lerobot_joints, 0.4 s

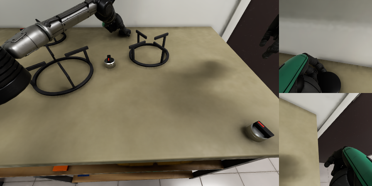R joints 117 79 -74 115 68 -92 60, 552 -367 100, 1 1 -100, 89 -46 0, 33, tips 15 14 124, 15 79 125, 6 44 74, -10 40 66, -21 39 59. L joints 106 11 -79 42 57 -50 80, 851 56 15, 29 -50 -82, -86 -50 0, 35, tips 15 -12 124, 15 -81 126, 7 -44 64, -10 -41 57, -21 -41 51. Torso joints 91. Base. Camera 240 -2 284, 63 -2 -77, -2 -100 1
{"right_j1.pos": 116.7, "right_j2.pos": 78.9, "right_j3.pos": -73.9, "right_j4.pos": 115.4, "right_j5.pos": 67.8, "right_j6.pos": -91.5, "right_j7.pos": 59.7, "right_grip.pos": 34, "right_thumb_x.pos": 14.9, "right_thumb_y.pos": 13.7, "right_thumb_z.pos": 124.1, "right_index_x.pos": 15.1, "right_index_y.pos": 79.4, "right_index_z.pos": 125.4, "right_middle_x.pos": 5.9, "right_middle_y.pos": 43.5, "right_middle_z.pos": 74.2, "right_ring_x.pos": -9.6, "right_ring_y.pos": 40.0, "right_ring_z.pos": 66.2, "right_little_x.pos": -21.1, "right_little_y.pos": 39.2, "right_little_z.pos": 59.4, "left_j1.pos": 106.5, "left_j2.pos": 11.4, "left_j3.pos": -79.0, "left_j4.pos": 42.4, "left_j5.pos": 57.0, "left_j6.pos": -49.6, "left_j7.pos": 80.3, "left_grip.pos": 37, "left_thumb_x.pos": 15.1, "left_thumb_y.pos": -12.0, "left_thumb_z.pos": 124.1, "left_index_x.pos": 15.4, "left_index_y.pos": -80.8, "left_index_z.pos": 125.5, "left_middle_x.pos": 6.5, "left_middle_y.pos": -44.0, "left_middle_z.pos": 63.7, "left_ring_x.pos": -9.7, "left_ring_y.pos": -41.4, "left_ring_z.pos": 56.6, "left_little_x.pos": -21.4, "left_little_y.pos": -40.7, "left_little_z.pos": 51.5, "t1.pos": 90.8, "forward.pos": 0.0, "left.pos": 0.0, "turn_left.pos": 0.0}

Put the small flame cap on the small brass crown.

{"right_j1.pos": 116.9, "right_j2.pos": 78.9, "right_j3.pos": -73.8, "right_j4.pos": 115.4, "right_j5.pos": 67.9, "right_j6.pos": -91.7, "right_j7.pos": 59.6, "right_grip.pos": 34, "right_thumb_x.pos": 15.2, "right_thumb_y.pos": 13.9, "right_thumb_z.pos": 123.9, "right_index_x.pos": 15.1, "right_index_y.pos": 79.6, "right_index_z.pos": 125.4, "right_middle_x.pos": 5.9, "right_middle_y.pos": 43.5, "right_middle_z.pos": 74.3, "right_ring_x.pos": -9.6, "right_ring_y.pos": 40.1, "right_ring_z.pos": 66.3, "right_little_x.pos": -20.6, "right_little_y.pos": 39.3, "right_little_z.pos": 58.6, "left_j1.pos": 111.0, "left_j2.pos": 11.8, "left_j3.pos": -79.4, "left_j4.pos": 42.7, "left_j5.pos": 60.6, "left_j6.pos": -53.0, "left_j7.pos": 78.8, "left_grip.pos": 21, "left_thumb_x.pos": 16.3, "left_thumb_y.pos": -34.2, "left_thumb_z.pos": 120.4, "left_index_x.pos": 17.1, "left_index_y.pos": -58.3, "left_index_z.pos": 121.6, "left_middle_x.pos": 6.5, "left_middle_y.pos": -44.8, "left_middle_z.pos": 62.5, "left_ring_x.pos": -10.5, "left_ring_y.pos": -42.1, "left_ring_z.pos": 56.0, "left_little_x.pos": -21.0, "left_little_y.pos": -40.5, "left_little_z.pos": 51.7, "t1.pos": 90.2, "forward.pos": 0.0, "left.pos": 0.0, "turn_left.pos": 0.0}
